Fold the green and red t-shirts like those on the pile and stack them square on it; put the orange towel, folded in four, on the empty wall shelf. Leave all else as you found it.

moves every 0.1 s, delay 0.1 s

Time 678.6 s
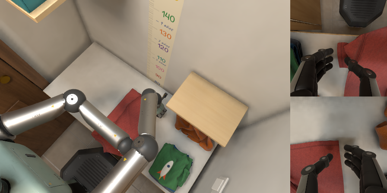C569 R527783331512599504578493438029t500476645i523523647m500522646r477523647e505676263 L490781268507600498422507562029t500524645i523478646m500478646r477478646e431683311

R500507500499500502500e493518506 L501510506500500503500
R500507499499500502500 L500510503500500502500
R500509498499500502500 L500511501
R499509499 L500511501
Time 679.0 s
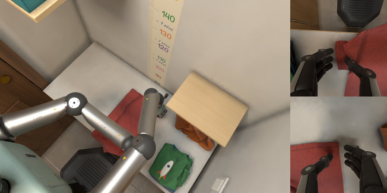C569 R528787331508600502578495438029t500476645i523523647m500522646r477523647e503681264 L491786270503600498422504562029t500524645i523478646m500478646r477478646e432686309

R498508499500500501500 L498510500
R498505499500500501500 L498507500
hold
hold
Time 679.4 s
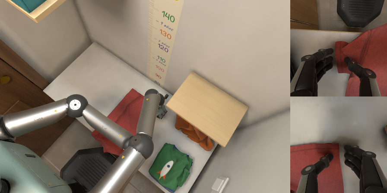C569 R527789331507600502578496438028t500477645i523523647m500522646r477523647e501684265 L491790271503600498422504562028t500524645i523478646m500478646r477478646e432688307

R498502499t500501500i500498500m500499500r500498500 L499501500t500499500i500501500m500501500r500501500
R498502500t500502500i500499500r500499500 L498501501t500498500
R497502500t500505498i500497499m500497499r500497499 L497501501t500494498i500503499m500502499r500503499
Rt500501501i500497500m500498500r500498500 L497501501t500498500i500502500m500502500r500502500
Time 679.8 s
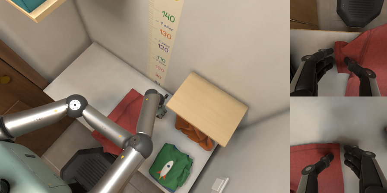C569 R527790332506600502578496438025t500479644i523522647m500522646r477522647e501685266 L491790271503600498422503562026t500522644i523478646m500478646r477478646e432688308

R498501499t500502501i500495500m500496500r500496500 L498500501t500497501i500504501m500504501r500504501
R498501499r500496501 L498500501m500503501
R497501499t500503501i500495500m500496500r500496500 L498500501t500497501i500505500m500504500r500505500
R497501500t500503501i500495500m500496500r500495500 L498500501t500497501i500506500m500505500r500506500
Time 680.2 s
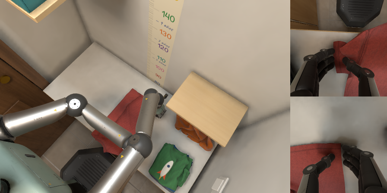C569 R526790332507600502578496438018t500482644i523517646m500518646r477518647e500685266 L490790271503600498422503562019t500518644i523482647m500482647r477482647e432688308

Rt500503501m500496500r500495500 L497500501t500496501m500505500
R497501499t500504500i500495500m500496500r500495500 L497500501t500498499i500502499m500501499r500502499
R497501499t500504500m500496500r500496500 L498501501t500492497i500505498m500504498r500505498
R497502499t500504500i500496500m500496500r500495500 L498501501t500488495i500507497m500506498r500507497
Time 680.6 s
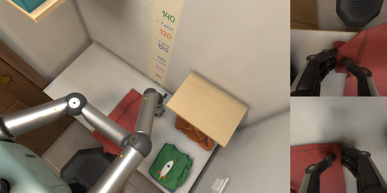C569 R526790333507600502578496438010t500486644i523512647m500514646r477512647e500685266 L489790272503600498422503562011t500515644i523487646m500486646r477487646e431688310

R497501499i500495500m500496500r500495500 L497500501i500507498m500507499
R497501499t500503501i500495500m500495500r500495500 L497499501m500505499
Rt500503501i500495500m500495500r500494500 Lr500503500
Rt500504501i500495500m500495500r500494500 Lt500496499i500502500m500504499
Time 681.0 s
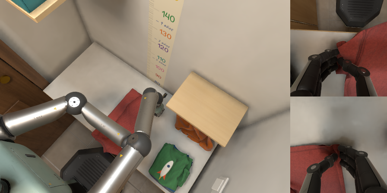C569 R525790333507600502578496438002t500489645i523507647m500509647r477508647e499685267 L489790272503600498422504562000t500506641i523494644m500489646r477493644e431689310

Rt500505500i500495500m500495500r500494500
Rt500501500i500495500m500494500r500495500 Lt500495499m500505499r500502500
Rm500492499 Li500502499m500506498
Rt500505498i500498499m500495498r500497499 Lt500495498i500502500m500507498r500502500
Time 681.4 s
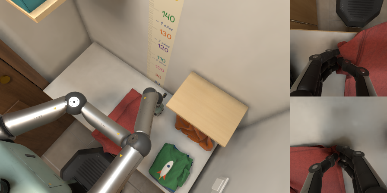C569 R525789333507600502578496438000t500490646i523502647m500508648r477502647e499685267 L489790272503600498422504562000t500505642i523495644m500489646r477495644e431689311

Rt500511495i500496497m500493496r500495497 Lt500495498i500502500
Rt500516493i500494497m500491495r500493496 Lr500502500
Rm500490495 Lt500495498i500502500
Lt500495498m500508497
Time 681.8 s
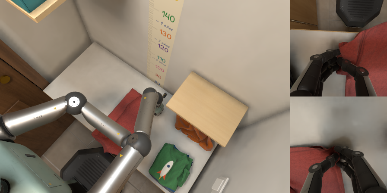C569 R525789333507600502578496438000t500492645i523498645m500509648r477498645e499685267 L489790273503600498422504562000t500504642i523497644m500489647r477497645e431689311

Lt500495498r500501499
Lm500509497r500501499
Lt500494498
Li500501500
hold
R498500498 L499498500499500499500r500501500
R498498498501500499500 L498495501498500497500i500502499m500510496
R498495499502500498500 L496492503495500494500t500494497
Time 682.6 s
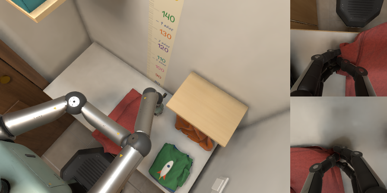C569 R525789333507600502578496438000t500493645i523496644m500510648r477496644e499685267 L489790272503600497422504562000t500503642i523498644m500488647r477498644e430688311

R497491499503500497500 L495488504493500491500r500501500
R496489500503500497500e511495492 L494485504492500490500m500509497e476497533
R496490501503500498500 L493485504494500492500m500509497e480495527
R496493501502500499500 L494486504496500495500
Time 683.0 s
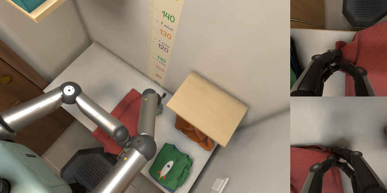C569 R525787333510599506578495438000t500494644i523496644m500510648r477496644e504681263 L488785274515598488423519561000t500502641i523500644m500490647r477499644e422687324

R497494501502500500500 L494486505496500496500r500501500
R497495501502500500500 L493487506496500496500
R496495501502500499500 L492488507497500496500
R495496501 L492488506497500496500
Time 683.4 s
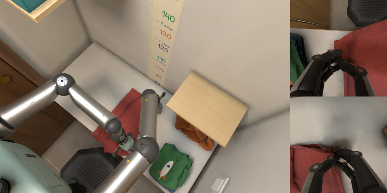C569 R524785334511599509578497438000t500494644i523496644m500511648r477495644e506680261 L486780276522596482425528560000t500502641i523500644m500490647r477500644e415686332

R496496501501500500500 L492488506
R495496502501500500500 L492489507499500498500t500497499i500500501m500509497r500499501
R495496502501500500500 L492489508t500503502i500496502m500505499r500496502
R494496503501500500500 L491490508499500499500t500505502i500496502m500504499r500496502
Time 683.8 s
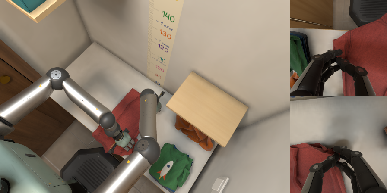C569 R522783335512599511578497438000t500494644i523496644m500511648r477495644e507679261 L482775279526594480426533559000t500502642i523500644m500490647r477500644e409684338

R494496503 L491491508499500499500t500503501
R495496502501500500500 L492493507499500499500i500499501
hold
R499499499
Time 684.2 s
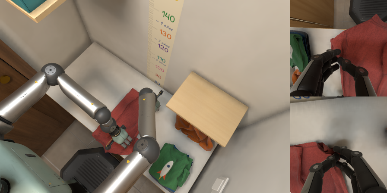C569 R520782337512599512578498438000t500494644i523496644m500511648r477495644e507678261 L479771283528594478427535558000t500506643i523496646m500491648r477496646e404683342

Lm500504498
R499499499
hold
R499498499 Lt500499500
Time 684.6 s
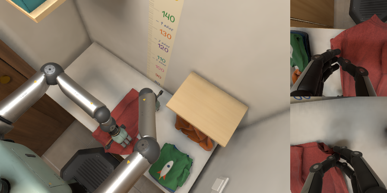C569 R520782337512599512578498438000t500494644i523496644m500511648r477495644e507678261 L479771283528594478427535558000t500506643i523496646m500491647r477496646e403683342

hold
L500499499
L503501495502500502500t500502501i500498500m500502499r500497500
L506503491503500504500t500504501i500496500m500501499r500496500
L509505487504500506500t500509502i500492501m500496500r500492501
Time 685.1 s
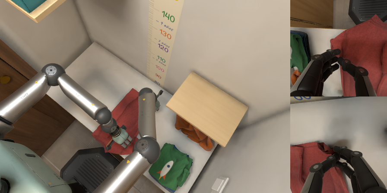C569 R520782337512599512578498438000t500494644i523496644m500511648r477495644e507678261 L480771282526594480426533559000t500506643i523495646m500491647r477495646e405682341

L511508485506500507500t500504501i500496500m500499499r500496501
L512510484507500507500t500506501i500494501m500496500r500495501
L511511485506500507500t500502500i500498500m500499500r500498500
L511512486506500507500t500505500i500495500m500495500r500495500
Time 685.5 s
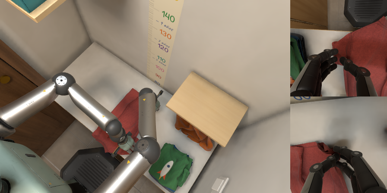C569 R520782337512599512578498438000t500494644i523496644m500511648r477495644e507678261 L485775276516598488423520561006t500512645i523489647m500489647r477489647e418682330

L510513487506500507500t500502500i500498500m500498500r500498500
L508514487505500506500t500505500i500495500m500495500r500495500
L506516490504500505500t500507500i500493500m500493500r500493500
L503518495504500504500t500510500i500490500m500491500r500490500
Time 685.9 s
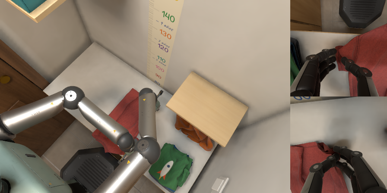C569 R520782337511599512578499438000t500494644i523496644m500511648r477495644e507678261 L490782270505600495422507562014t500516645i523485647m500485647r477485647e429683315

L500518498503500502500t500511500i500489500m500489500r500489500
L499515500501500501500
L499510501501500501500
L498504500t500503500
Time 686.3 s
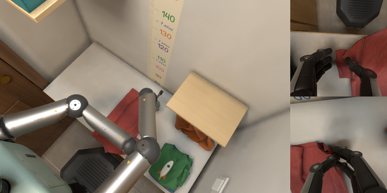C569 R520782337512599512578499438000t500494644i523496644m500511648r477495644e507678261 L490789270501600499422502562034t500526645i523474647m500474647r477474647e432688307

hold
Lt500504501
hold
Lt500501501i500502500m500503500r500502500
L498501501t500498500m500502500
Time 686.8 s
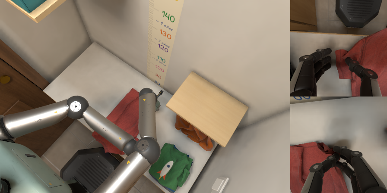C569 R520782337512599512578499438000t500494644i523496644m500511648r477495644e507678261 L490789270501600500422501562036t500526644i523473647m500473647r477473647e433688306

L497501501t500501501i500501500m500501500r500501500
L497501501t500499501i500503500m500503500r500503500
L497501501t500499500i500502500m500502500r500502500
L497501501t500501501i500501500m500501500r500501500
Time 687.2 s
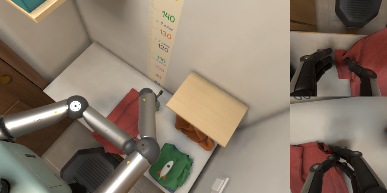C569 R520782337512599512578499438000t500494644i523496644m500511648r477495644e507678261 L490790270501600500422501562030t500524644i523475647m500476647r477476647e433688306

L497501501t500499501i500503500m500503500r500503500
L497501501t500498501i500505500m500505500r500505500
L497501501t500497501i500505500
L497501501t500497501i500505500m500505500r500505500
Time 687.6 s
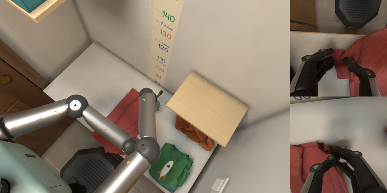C569 R520782337512599512578499438000t500494644i523496644m500511648r477495644e507678261 L489790270501600500422501562023t500520644i523479647m500479647r477479647e432688307

L497501501t500497501i500505500m500505500r500505500
L497501501t500497501i500505500m500505500r500505500
Lt500497501i500505500m500505500r500505500
L498501501t500497501i500505500m500505500r500505500
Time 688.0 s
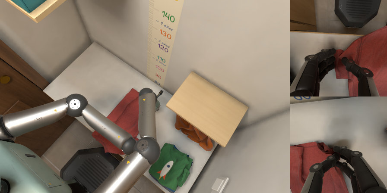C569 R520782337512599512578499438000t500494644i523496644m500511648r477495644e507678261 L488790271501600500422501562014t500516644i523485647m500485647r477485647e432688308

L497501501t500497501i500505500m500505500r500505500
Lt500496501i500505500m500505500r500505500
L498501500t500496501i500505500m500505500r500505500
Lt500496500i500506500m500505500r500505500
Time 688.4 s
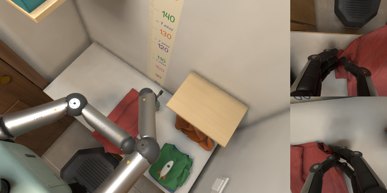C569 R520782337512599512578498438000t500494644i523496644m500511648r477495644e507678261 L488789272501600500422501562005t500513645i523490647m500490647r477490647e432688309

Lt500495500i500506500m500506500r500505500
Lt500499500i500506500m500506500r500505500
Li500506500m500507499r500506500
Lt500496499i500503499m500504498r500502499
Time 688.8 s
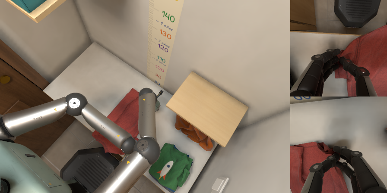C569 R520782337512599512578498438000t500494644i523496644m500511648r477495644e507678261 L488789272501600500422501562000t500511645i523496647m500493648r477495647e432688309

Lt500489495i500505497m500508496r500504497
Lt500483492i500507496m500511495r500507496
Lt500481491i500508496m500513494r500507496
Lr500505498
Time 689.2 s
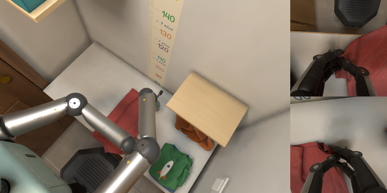C569 R520782337512599512578498438000t500494644i523496644m500511648r477495644e507678261 L488789272501600500422501562000t500508644i523501645m500492648r477501644e432688309

Li500503498
hold
hold
Lt500488494
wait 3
L498498501498500498500e496497508
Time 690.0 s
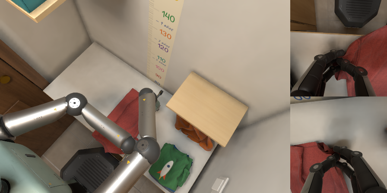C569 R520782337512599512578499438000t500494644i523496644m500511648r477495644e507678261 L488790272501600499422501562000t500504643i523505643m500490649r477504643e431688309

L497495501497500496500
L495491503496500495500i500501500
L493488503495500494500r500501500
L493487504495500493500
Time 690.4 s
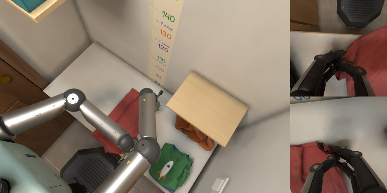C569 R520782337511599512578499438000t500494644i523496644m500511648r477495644e507678261 L487788272506600496422507562000t500500641i523505642m500491649r477505643e429687315

L493487504495500494500m500516493
L493488505496500496500
L493489505497500497500
L493489505498500497500t500492496
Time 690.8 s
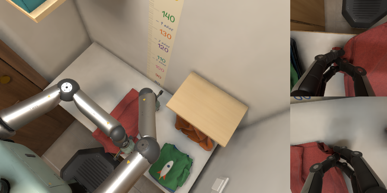C569 R520782337512599512578498438000t500494644i523496644m500511648r477495644e507678261 L484783274514598489423518561000t500500641i523506643m500490649r477505643e421685325

L492490506498500497500
L493492505498500498500
L494494504498500498500t500499500i500495502m500511495r500495502
hold
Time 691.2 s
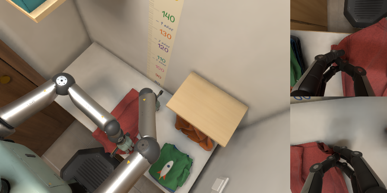C569 R520782337512599512578498438000t500494644i523496644m500511648r477495644e507678261 L482779276518597486424523561000t500499641i523506643m500490649r477505643e416684331

Lt500502501i500494502m500509496r500494502
Lt500505502i500494502m500507497r500495502
Lt500505502
Lt500504501i500498501m500506497
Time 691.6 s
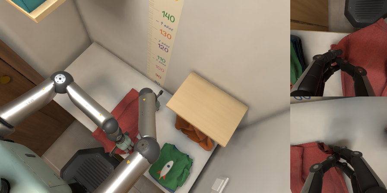C569 R520782337512599512578498438000t500494644i523496644m500511648r477495644e507678261 L481778277519597485424524560000t500502642i523500645m500490649r477500645e415684333

hold
L501499499i500499501m500505498
L504499498501500500500t500504501i500497500m500501498r500496500
L509499496502500500500t500506502i500494501m500498499r500494501
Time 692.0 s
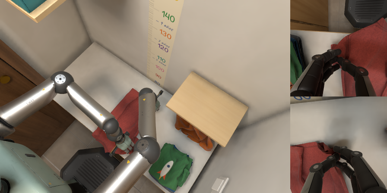C569 R520782337512599512578498438000t500494644i523496644m500511648r477495644e507678261 L482778277519597485424524560000t500505643i523497646m500492648r477498646e415684333

L513500495503500500500t500510502i500490501m500494499r500490501
L514500494503500500500t500505501i500495501m500497500r500495501
L513499494503499500500t500506500i500494500m500496500r500494500
L511499495503499500500t500503500i500497500r500497500
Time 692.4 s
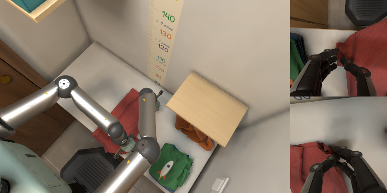C569 R520782337512599512578499438000t500494644i523496644m500511648r477495644e507678261 L488778275519598489424522561007t500513645i523490647m500488647r477490647e420684327

L510500496503500500500t500505500i500494500m500495500r500494500e512494486
L509500497503500500500t500502500i500497500m500498499r500497500e510497487
L508500497502500500500t500505501i500495500m500496500r500495500e508500489
L506504496501500500500t500507501i500493500m500493500r500493500
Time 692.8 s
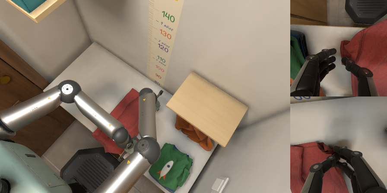C569 R520781337512599512578499438000t500494644i523496644m500511648r477495644e507678261 L493778273518598493423519562014t500517645i523485647m500485647r477485647e425682321

L505508498t500508500i500493500m500493500r500493500
L504511498
L502513499i500497500r500497500
L500514499
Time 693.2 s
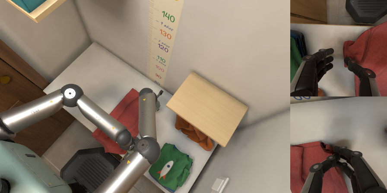C569 R520782337512599512578499438000t500494644i523495644m500511648r477495644e507678261 L495783272518598494423518562028t500524645i523478647m500478647r477478647e427684318

L499513499
L499510500
L499508499
L500505499
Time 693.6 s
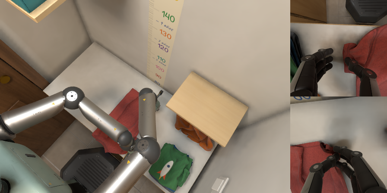C569 R520782337512599512578499438000t500494644i523495644m500511648r477495644e507678261 L496788272518598494423518562030t500525645i523477647m500477647r477477647e427688316

L501502500
L503501500
L506501499
L507501498t500501501
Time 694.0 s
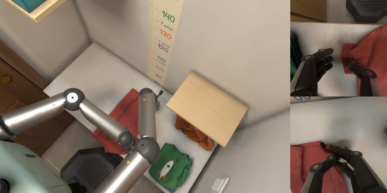C569 R520782337512599512578498438000t500494644i523495644m500511648r477495644e507678261 L497789272518598494423518562029t500524644i523477647m500477647r477477647e428689315

L507501499
L508501499
L508501500
L507501500t500501501
